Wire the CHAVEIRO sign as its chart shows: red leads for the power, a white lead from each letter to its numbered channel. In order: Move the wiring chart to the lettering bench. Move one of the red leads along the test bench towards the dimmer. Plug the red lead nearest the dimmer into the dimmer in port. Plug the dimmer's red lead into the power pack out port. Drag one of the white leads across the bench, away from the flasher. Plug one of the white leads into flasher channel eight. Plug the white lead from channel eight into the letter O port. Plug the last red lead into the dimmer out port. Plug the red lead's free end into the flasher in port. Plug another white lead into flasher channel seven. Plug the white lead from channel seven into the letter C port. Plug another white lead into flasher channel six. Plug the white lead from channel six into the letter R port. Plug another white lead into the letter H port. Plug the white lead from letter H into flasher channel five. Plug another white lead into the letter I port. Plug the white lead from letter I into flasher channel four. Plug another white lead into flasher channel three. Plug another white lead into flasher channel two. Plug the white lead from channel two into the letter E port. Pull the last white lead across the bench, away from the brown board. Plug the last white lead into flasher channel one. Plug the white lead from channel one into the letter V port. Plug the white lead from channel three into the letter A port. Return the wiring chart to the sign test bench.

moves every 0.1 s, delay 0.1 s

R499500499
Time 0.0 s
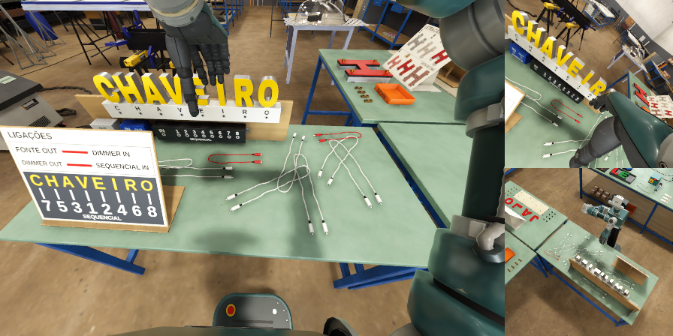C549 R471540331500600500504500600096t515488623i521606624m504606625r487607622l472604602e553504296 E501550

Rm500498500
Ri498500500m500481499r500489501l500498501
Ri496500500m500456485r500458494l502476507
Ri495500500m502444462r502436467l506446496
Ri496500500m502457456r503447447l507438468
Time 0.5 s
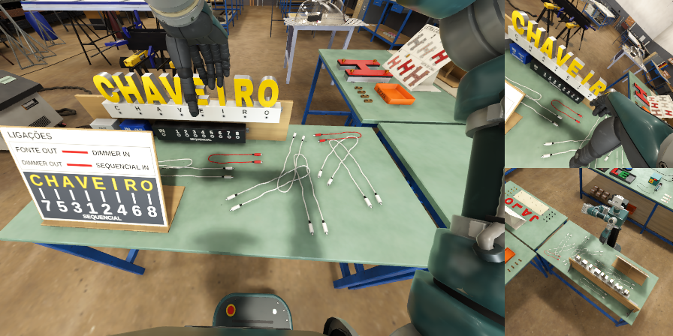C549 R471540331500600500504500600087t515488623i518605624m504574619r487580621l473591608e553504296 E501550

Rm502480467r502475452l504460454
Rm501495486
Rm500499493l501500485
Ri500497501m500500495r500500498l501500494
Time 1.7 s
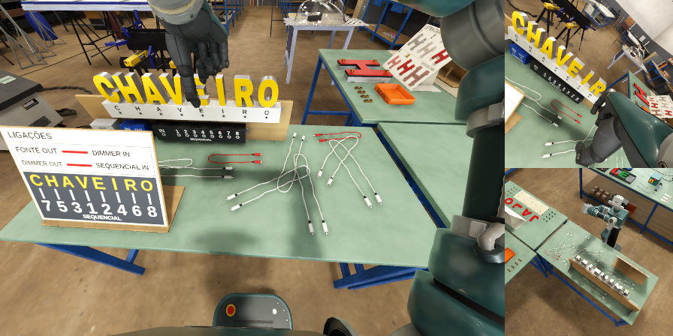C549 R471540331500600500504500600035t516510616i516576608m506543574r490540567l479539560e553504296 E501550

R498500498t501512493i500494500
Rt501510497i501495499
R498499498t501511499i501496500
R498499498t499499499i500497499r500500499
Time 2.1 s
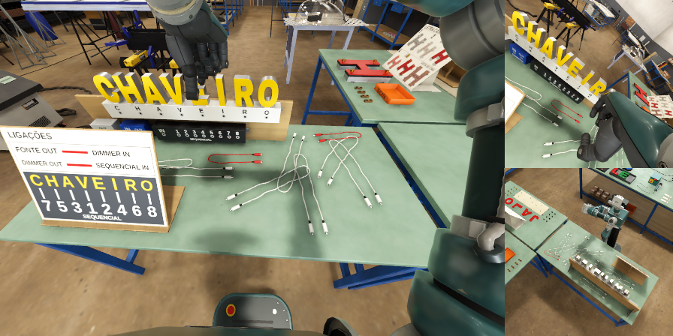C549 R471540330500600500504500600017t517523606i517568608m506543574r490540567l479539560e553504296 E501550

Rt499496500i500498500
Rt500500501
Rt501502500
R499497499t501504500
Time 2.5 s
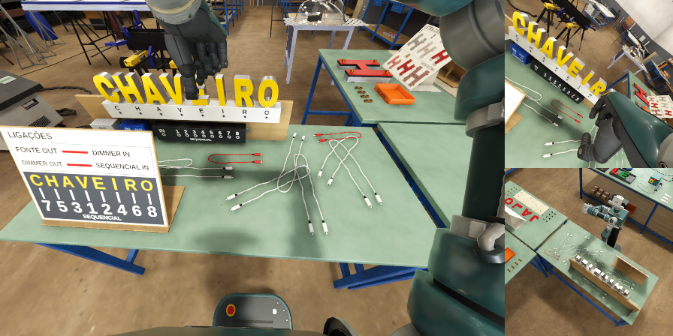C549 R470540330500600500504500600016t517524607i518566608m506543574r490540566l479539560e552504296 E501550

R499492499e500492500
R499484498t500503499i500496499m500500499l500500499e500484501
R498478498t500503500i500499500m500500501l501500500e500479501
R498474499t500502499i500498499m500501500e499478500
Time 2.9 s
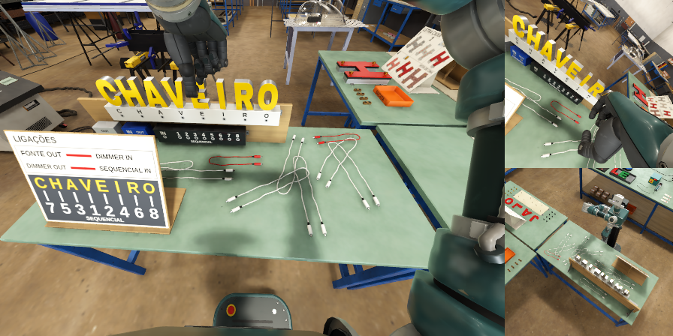C549 R470539330500600500504500600011t517527606i518564607m506543573r490540566l479539559e552505296 E501550

R499474499t501504499i501496499m500500498r500501498l500500498e499478499
R499477499t500501500i500501500m500500501r500500501l500500501e500479500
R499480499t500500501m500500501r500500501l500500501e500480501
R499479499i499503501e500480501
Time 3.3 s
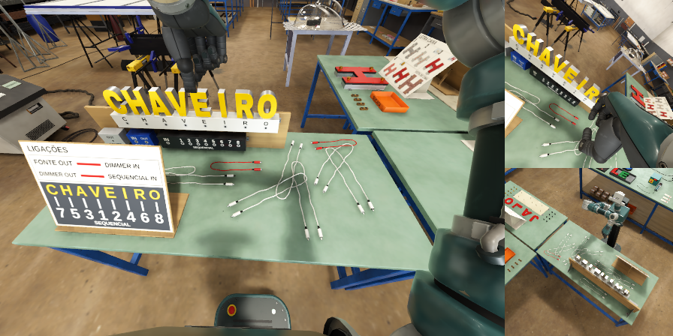C549 R470538330500600500504500600008t518530606i518563607m506543573r490540565l479539559e552504296 E501550

R499480499e500480501
R499479499e500479500
R499479498e500480500
R499480498e500481501
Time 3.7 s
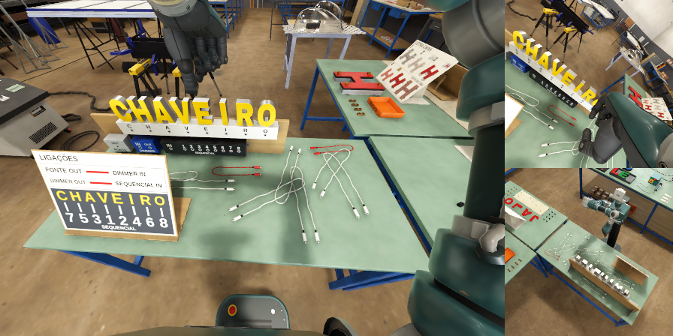C549 R470538330500600500504500600010t517529606i517565608m506544574r490540566l479539560e552504295 E501550

R498483499e500481502
R498489499e500485502
hold
hold
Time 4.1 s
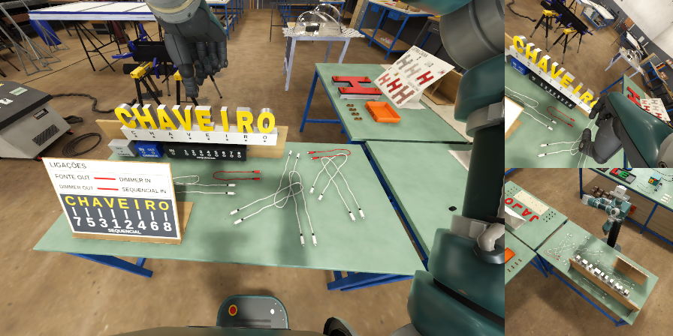C549 R470540330500600500504500600010t517529606i517565608m506544574r490540566l479539560e552504296 E501550

R499499499
hold
hold
E496499
E480494
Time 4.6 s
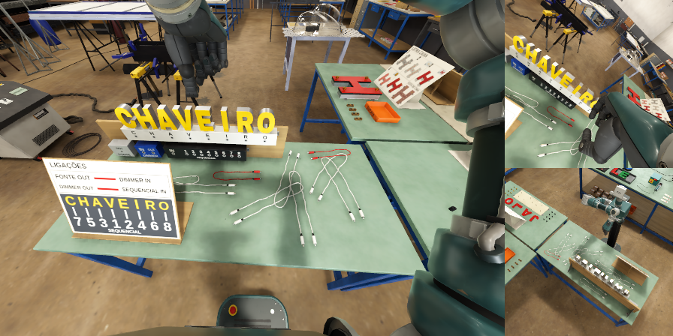C549 R470540330500600500504500600010t517529606i517565608m506544574r490540566l479539560e552504296 E501550

E459487
E447483
E456486
hold
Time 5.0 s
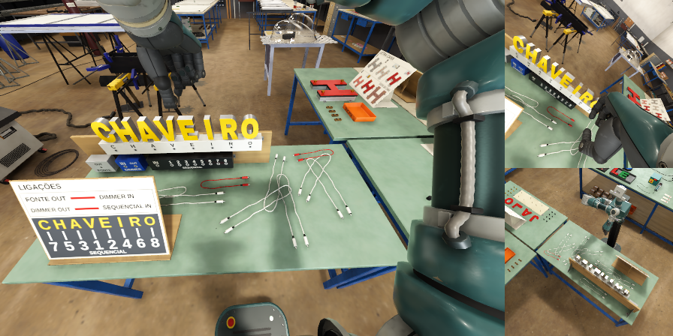C547 R458540326500600500491500600010t517529606i517565608m506544574r490540566l479539560e544505303 E494547

hold
hold
hold
hold
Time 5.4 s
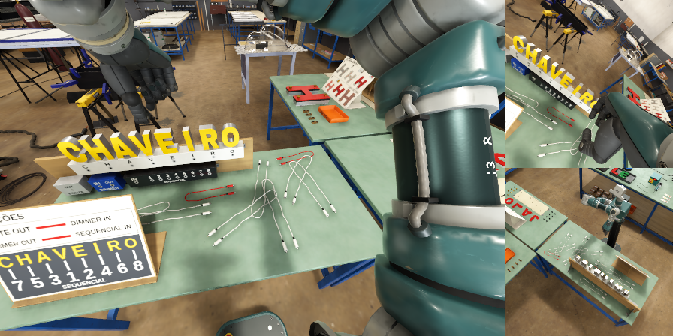C545 R449541322500600500482500598010t517529606i517565608m506544574r490540566l479539560e537505307 E489546

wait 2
B500503500
B501510499
B501520499
B501530498
B502539498
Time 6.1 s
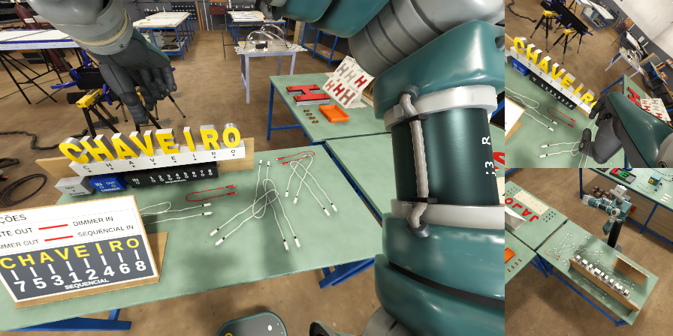C545 R449541322499600500482500598010t517529606i517565608m506544574r490540566l479539560e535505306 E489546

B503547498
B503553497
B503557497
B503559496
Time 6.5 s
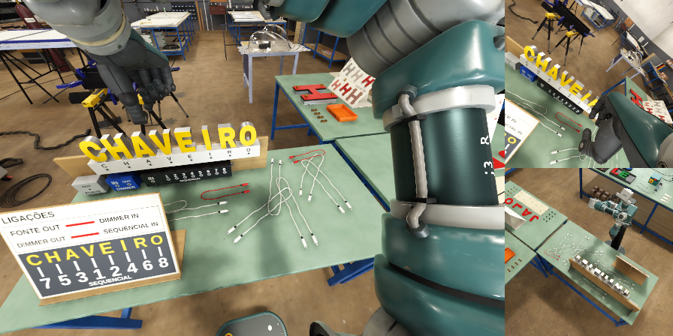C545 R449541322500600500482500598010t517529606i517565608m506544574r490540566l479539560e536505306 E489546

B503561497
B503562496
B503561497
B503558497
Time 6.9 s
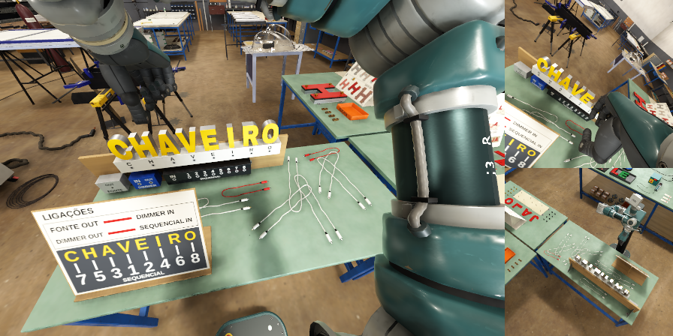C545 R449541322500600500482500598010t517529606i517565608m506544574r490540566l479539560e537505307 E489546

B503553497
B502547497
B502541497
B502533498
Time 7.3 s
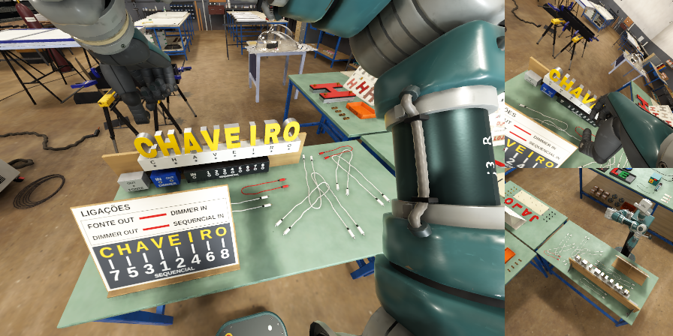C545 R450541322500600500482500598010t517529606i517565608m506544574r490540566l479539560e538505307 E489546

B501524498
B501514499
hold
hold
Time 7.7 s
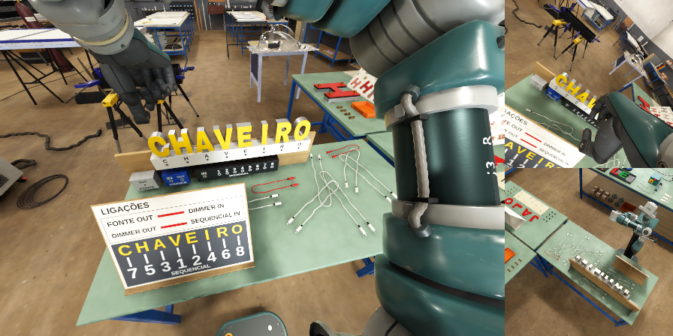C545 R450541322500600500482500598010t517529606i517565608m506544574r490540566l479539560e538505307 E489546

hold
hold
hold
hold
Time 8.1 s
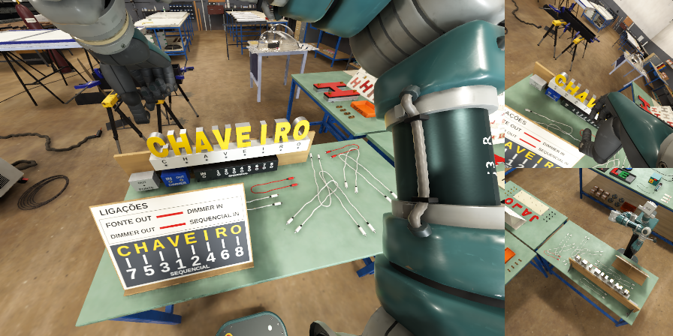C545 R449541322499600500482500598010t517529606i517565608m506544574r490540566l479539560e536505306 E489546

R497504500499500499500
R494521505494500498500e495509507
R489548512486499496500e489519514
R484576516479499495500e483531521
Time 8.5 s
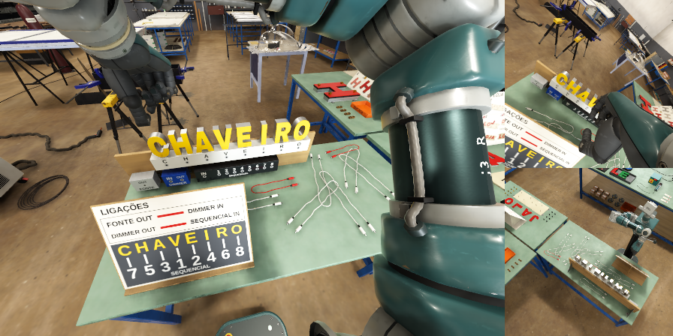C545 R448544323501600497482504598010t517529606i517565608m506544574r490540566l479539560e536506308 E489546

R483594515475500495500e479539523
R486598509475500495500e479543521
R491587502479501496500e482540517
R496565498486502498500e487531512
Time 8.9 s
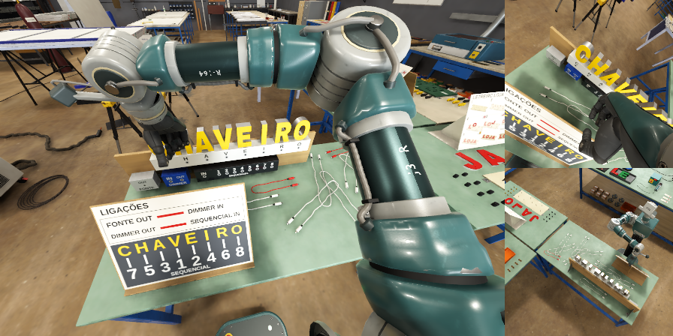C545 R443581328508592463483538591010t517529606i517565608m506544574r490540566l479539560e528522316 E489546

R499535497493501499500e494517506
R500512497
hold
R499500499
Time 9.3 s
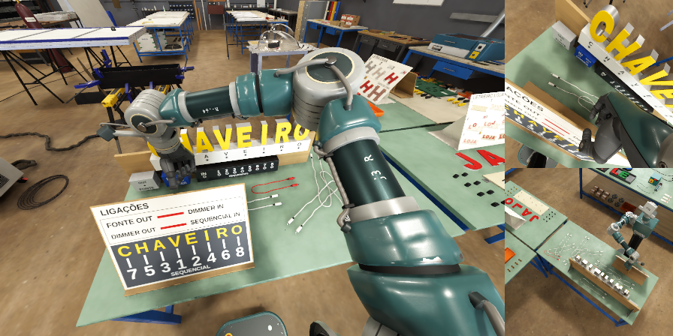C545 R442600327509586450485551585010t517529606i517565608m506544574r490540566l479539560e524530320 E489546

hold
hold
hold
R500499499
R501499499
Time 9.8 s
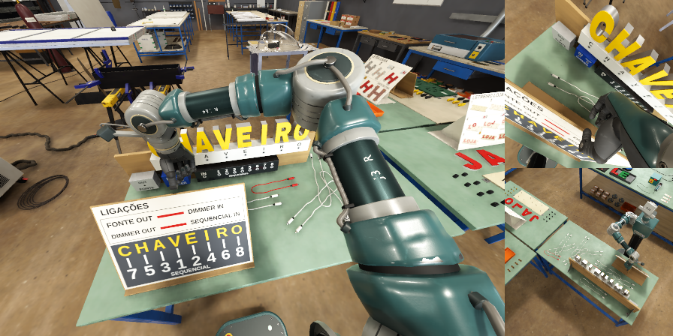C545 R442600327509586450485551585010t517529606i517565608m506544574r490540566l479539560e524530320 E489546

hold
hold
R499500499
Rt500498500i500501500
R495502496t499492500i499507500
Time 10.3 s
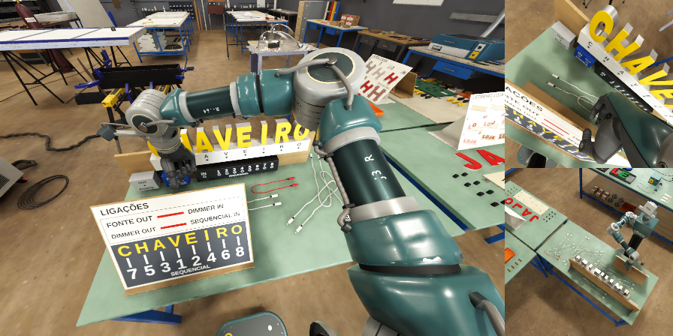C545 R442599327509586450485551585010t517529606i517565608m506544574r490540566l479539560e525530320 E489546

R491504493
R488505492499500500500
R487506491
R489508490
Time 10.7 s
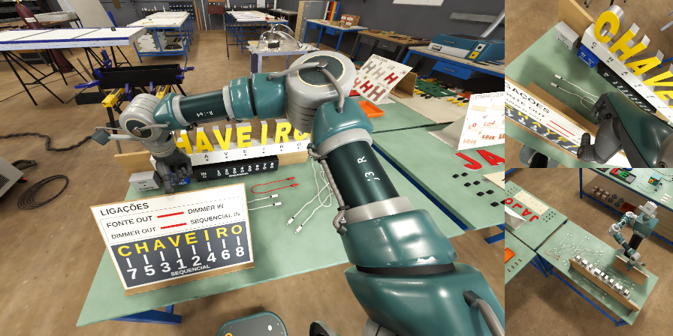C545 R439601325509586449485552584021t517522606i517572608m506544574r490540566l479539560e522531320 E489546

R492510490
R496511491
R499510492
R500506495
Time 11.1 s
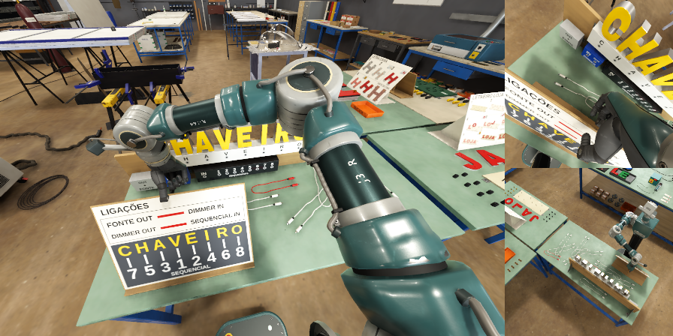C545 R436606322509586449485552584021t516522606i517572608m506544574r490540566l479539560e518533320 E489546

R500502497500501501500
hold
Rt500502500i500498500
Rt501505500i501495500
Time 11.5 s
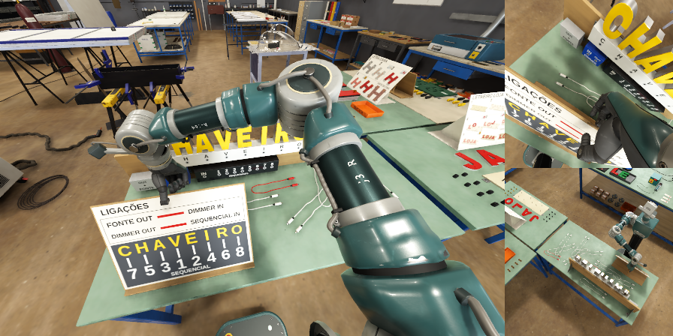C545 R436607321508586449485552584021t516522606i517572608m506544574r490540566l479539560e518534320 E489546

hold
Ri501495500
Rt500502500i500495500
Ri500495500
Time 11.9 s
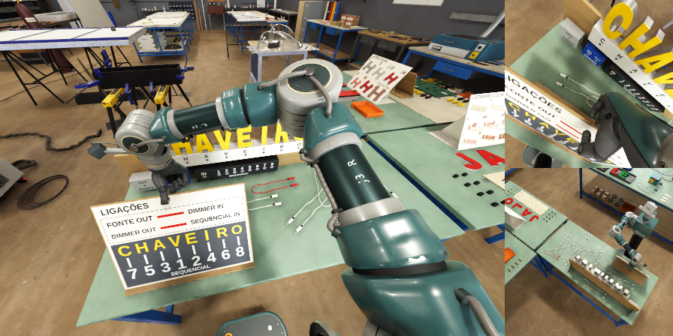C545 R436607321508586449485552584014t517526606i518566608m506544574r490540566l479539560e518534320 E489546

Rt500502500i500495500
Rt500503500i500495500
Rt501504500i501495500
Rt500504500i500495500
